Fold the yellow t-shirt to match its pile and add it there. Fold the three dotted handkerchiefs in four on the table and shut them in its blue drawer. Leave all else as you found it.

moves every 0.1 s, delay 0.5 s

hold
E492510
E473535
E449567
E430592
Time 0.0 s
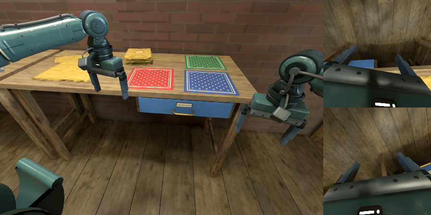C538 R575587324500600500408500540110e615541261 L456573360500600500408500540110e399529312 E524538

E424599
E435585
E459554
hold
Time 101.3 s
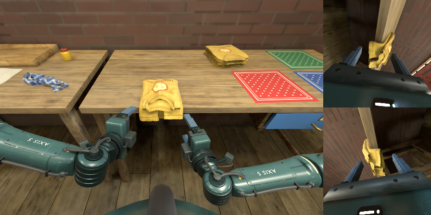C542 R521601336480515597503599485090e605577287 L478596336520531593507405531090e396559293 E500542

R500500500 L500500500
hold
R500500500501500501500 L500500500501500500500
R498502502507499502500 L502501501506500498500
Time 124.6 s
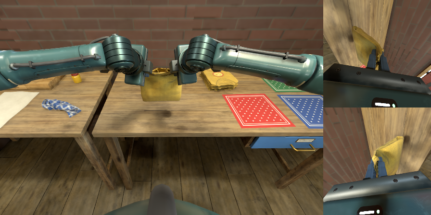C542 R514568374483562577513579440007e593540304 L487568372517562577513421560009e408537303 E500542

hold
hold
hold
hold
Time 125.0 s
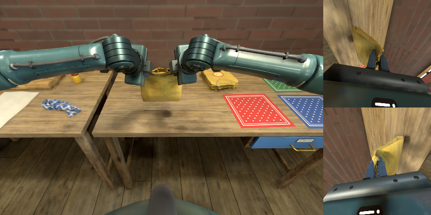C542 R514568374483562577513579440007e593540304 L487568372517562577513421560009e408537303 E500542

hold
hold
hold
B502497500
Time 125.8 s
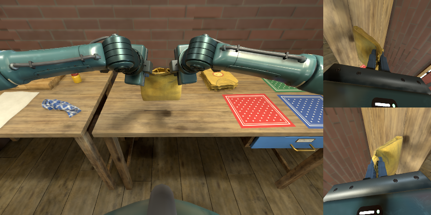C542 R514568374483562577513579440007e593540304 L487568372517562577513421560009e408537303 E500542

B510484503
B511481503
R501500499 L500500500 B513479503
B515477504
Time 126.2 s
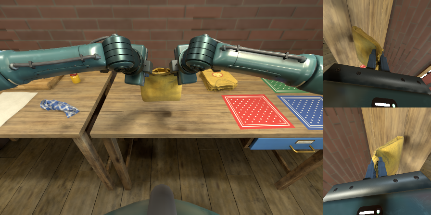C542 R514568374483561577513579440007e593540304 L487568372517561577513421560009e408537303 E500542

B516475505
B517473505
B519471505
B520469505
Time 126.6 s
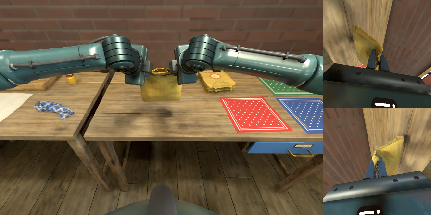C542 R514568374483561577512579440007e592540303 L487568372517561577513421560009e406537302 E500542

B520468505
B521467506
B522465506
B523464506
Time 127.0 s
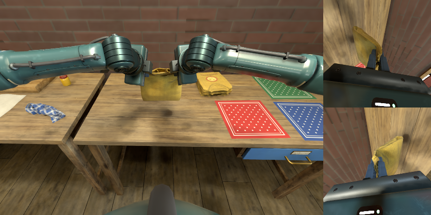C542 R514568374483561577512579440007e592540303 L487568372517561577513421560009e406537302 E500542

B524463506
B524462506
B524462507
B525462507
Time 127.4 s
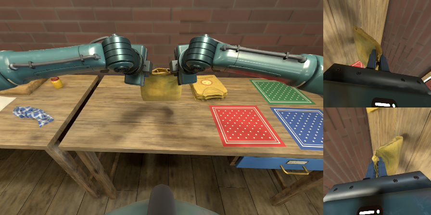C542 R514568374483562577513579440007e592540303 L487568372517562577513421560009e406537302 E500542

B525461507
B525461506
B524461506
B524462506
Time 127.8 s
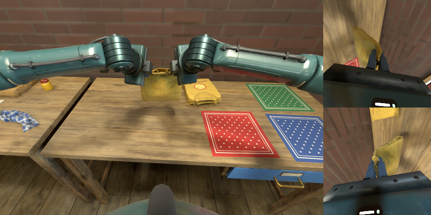C542 R514568374483562577512579440007e593540304 L487568372517562577513421560009e407537303 E500542

B524463507
B523464507
B523464506
B522465505
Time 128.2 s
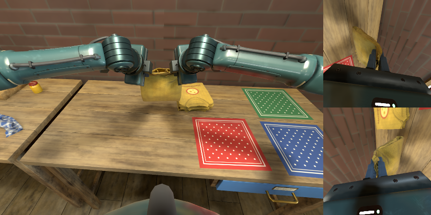C542 R514568374483562577512579440007e591540303 L487568372517562577513421560009e405537301 E500542

B521467505
B520469506
R499500500500500499500 B519470506
R500500500 B518471505
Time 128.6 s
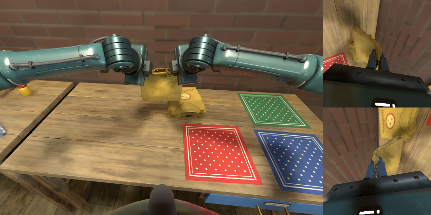C542 R514568374483562577512579440007e592540303 L487568372517562577513421560009e406537302 E500542

B517473504
B516476504
B514478504
B512480503
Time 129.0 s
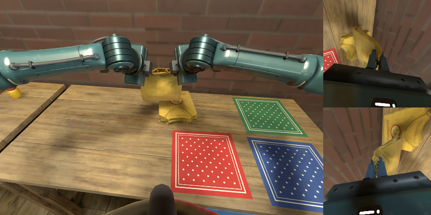C542 R514568374484562577513579440007e592540303 L487568372517562577513421560009e406537302 E500542

B511483503
B510485503
B508487502
B506490501
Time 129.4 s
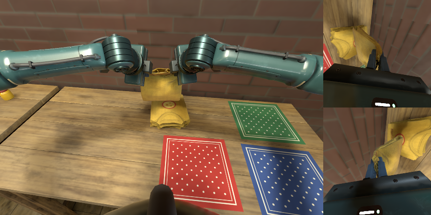C542 R514568374484562577513579440007e593540304 L487568372517562577513421560009e407537302 E500542

B504493501
B503496501
hold
hold
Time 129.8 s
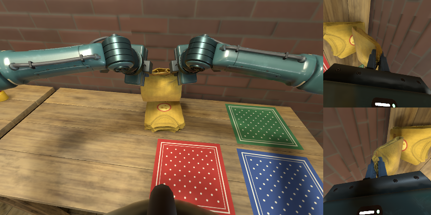C542 R514568374484562577513579440007e593540304 L487568372517562577513421560009e408537302 E500542

hold
hold
hold
hold
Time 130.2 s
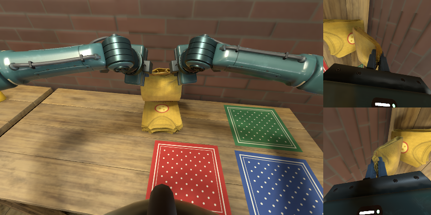C542 R514568374484562577513579440007e593540304 L487568372517562577513421560009e407537302 E500542

hold
hold
hold
hold
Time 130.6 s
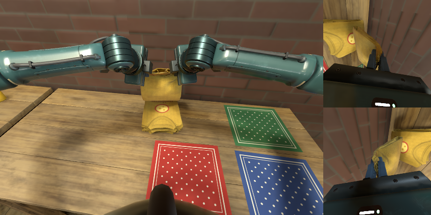C542 R514568374484562577513579440007e593540304 L487568372517562577513421560009e407537302 E500542

R500500502 L500500502
R500501510 L500501510
R499502519 L499502518501500500500
R499503523501499500500 L499503522
R499504522 L499503521
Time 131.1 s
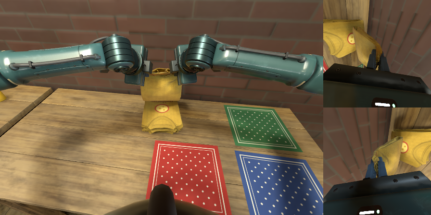C542 R514568374484562577513579440007e593540304 L487568372517562577513421560009e407537303 E500542

R500504521 L499503519501499500500
R499504520501500500500 L499504519
R499505518 L499506517
R500505516 L499505516501500500500
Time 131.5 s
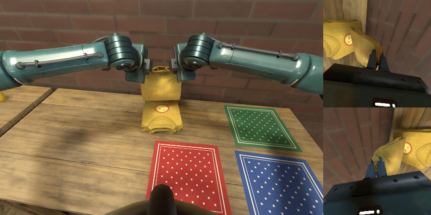C542 R514569381483561577513579440007e591540305 L486569379517561577513421560009e410538304 E500542

R499505514501499500500 L499505514
R499506513 L500506513
R500507511 L500506511501499500500
R500506510501500500500 L500506509
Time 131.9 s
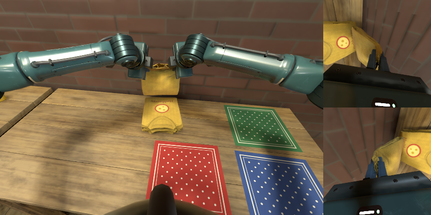C542 R514571390483560578513580441007e587542307 L486571387516560578512420559009e413539305 E500542

R500507508 L500507508501500500500
R500508507501500500500 L499508508
R500510507 L499510507501500499500
R500511506501500500500 L500511506502500499500
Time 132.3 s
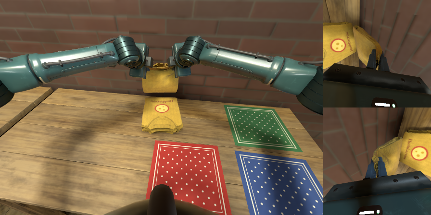C542 R513574396483559579513580442007e583544308 L486574393516559579512420558009e416541307 E500542

R500511505 L500511505
R501511504501500501500 L500511504501500500500e504503502
R500511503e499504500 L500510503
R500510502501500500500e499501500 L500509502501500500500
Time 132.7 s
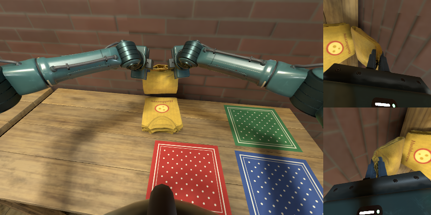C542 R513577400483558579513581443007e582546309 L486578397516558580512419557009e417544307 E500542

R500508498502500500500 L500509499502500499500
R500508495 L500509495
R500507491501500500500 L500507491501500500500
R501507488501500500500 L500507488501500500500
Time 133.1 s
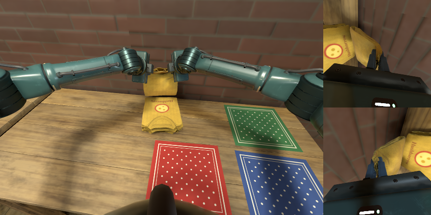C542 R513582402482557580512582445007e581549309 L486582399516557581512418555009e418546307 E500542

R501507487502500500500 L500507487501500500500
R500507488 L500507488501500500500
R500505493 L499505492
R499501498500499500500
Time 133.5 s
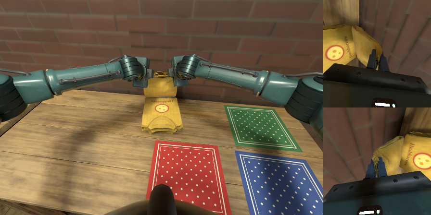C542 R513586400482555582512584447007e582551308 L486586397517555582511416553009e417548307 E500542

R500500500
R500500500500500500500
hold
hold
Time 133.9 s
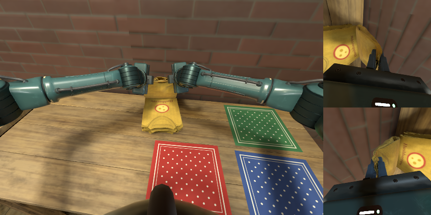C542 R513589395482553583512585448007e585553307 L486589392517553583511415552009e414551306 E500542

hold
hold
R501504494501500500500 L500504495502500499500
R501508488502500500500 L500508489
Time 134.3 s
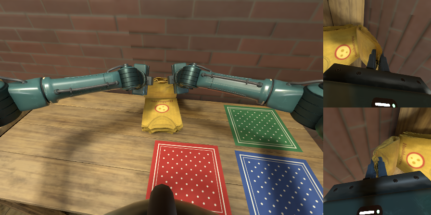C542 R513589395481553583511585448007e585553307 L486589392517553583511415552009e414551305 E500542

R500511486502500500500 L500511485502500500500
R500511486502500500500 L500511485502499500500
R500512485502500500500 L499512485502499500500
R500512485502500501500 L500512486502500499500
R500511486502500501500 L500512486502500499500
R500511487503500500500 L500512486502500500500
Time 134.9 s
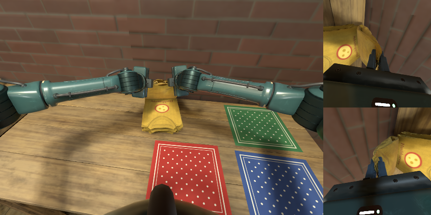C542 R514591392481551584511586450007e587556306 L486591389517551584510414550009e412554304 E500542

R500512487503499500500 L500512487503500500500
R500512487503499501500 L500512488503500499500
R500513488503500501500 L500513488502500499500e497508496
R500513488503500500500 L500512489503500500500
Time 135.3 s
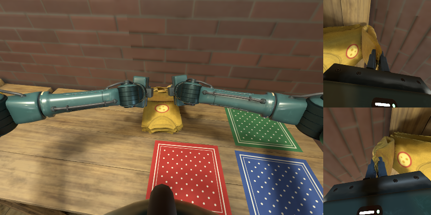C542 R514596385481549585510587453007e590561303 L486596382517548586509412547009e409558302 E500542

R500512489503500500500 L500512489503500500500
R500512490 L500513489503500499500
R500512490502500500500 L500512491503500499500
R500511491503500501500 L500511492502500499500
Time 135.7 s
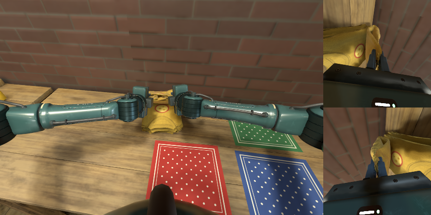C542 R514602380480544587510590457007e592566301 L486602376518545588509411544009e408563300 E500542

R500511493503500501500 L500510492502500499500
R500510494503500500500e501506497 L500510493502500500500
R500509494503500500500 L500510494502500500500
R500509494 L500510494503500500500
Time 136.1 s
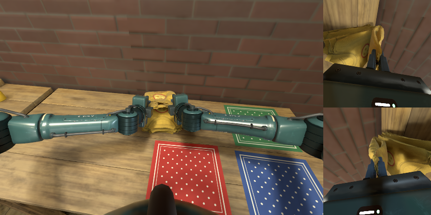C542 R514608374480541589509591460007e593571298 L486608371518540590508408539009e407568298 E500542

R500509494502500501500 L500509494503500499500
R500509495503500501500 L500509495502500499500
R500509496503500500500 L500509497502500500500
R500508497502499500500 L500508497502500500500
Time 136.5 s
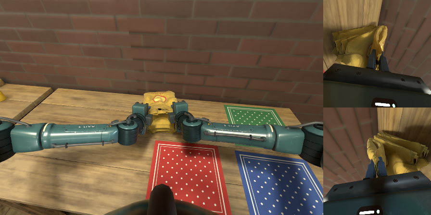C542 R514612372480537591508593464007e593574297 L486612368518538591508407537009e407572296 E500542

R500504498
R500501499501500500500 L500501499
hold
R500500500
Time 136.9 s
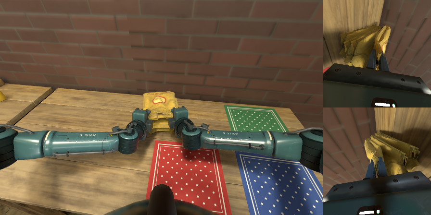C542 R514616369480534592507594467007e593578295 L486616366519534592507406533009e407576294 E500542

L500500500
Le501497502
hold
hold
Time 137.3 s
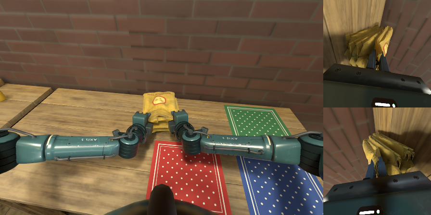C542 R514618369479532592507595468007e593579294 L486618365519533593507405532009e407577294 E500542

hold
hold
R500502499501500500500 L500502498502500499500
R500504497503500501500 L500504497503500499500
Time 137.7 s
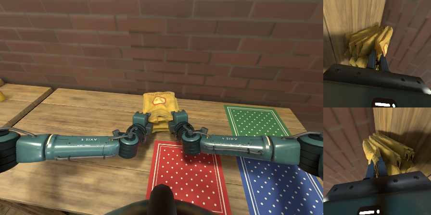C542 R514618369479532592507595469007e593579294 L486618365519533593507405532009e407576294 E500542

R501505496504500501500 L500505497503500499500
R501504496503500500500 L501504497503500499500
R501503498502500500500 L500503498
hold
hold
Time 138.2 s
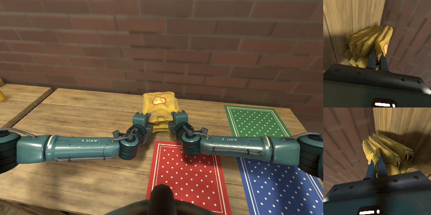C542 R514619368479530593506595470007e593580293 L486619365519530593506405530009e407577293 E500542

hold
L500500500
hold
R500498500500500500510 L500498500500500500506
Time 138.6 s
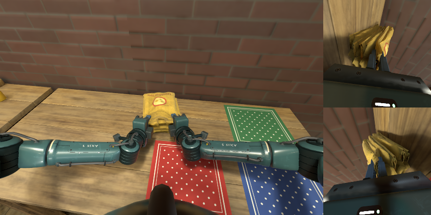C542 R514620367479527594506596473007e593582292 L486620364520528594505404527009e408579293 E500542

R500495501500500500504 L500496501
R500494502500500500509 L500494502501500500508
R500494502 L500494502
R500495502500500500517 L500496501500500500511
R500497501 L500497501
hold
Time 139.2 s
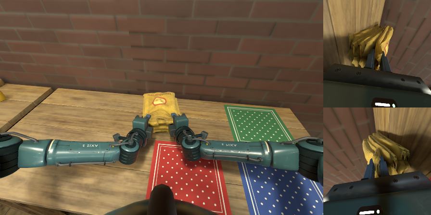C542 R514619367479528594506596473012e593582293 L486619364519528594505404527015e408578293 E500542

R500499500
hold
R502500500 L498500500
R504501500 L496500499
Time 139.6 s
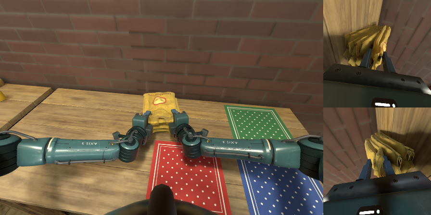C542 R514617368479528594506596473034e594581293 L486617365519527594505404527034e407578293 E500542

R506500499 L494500499
R508500499 L492500499
R510500499 L490500499
R511500498 L489500499
